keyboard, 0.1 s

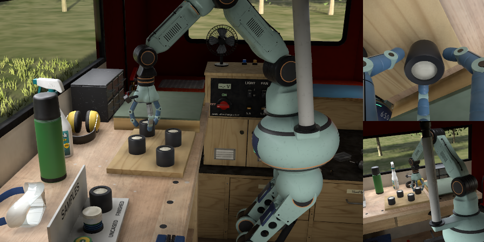R -126 543 1525, 0 100 1, -30 -1 95, 63, tips 0 -40 147, 34 20 147, -34 19 147. Base. Camera 609, 0 33 94, 100 0 0

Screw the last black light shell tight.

> q11 x2 thumb 0 2 0 index -2 -2 0 middle 3 -2 0
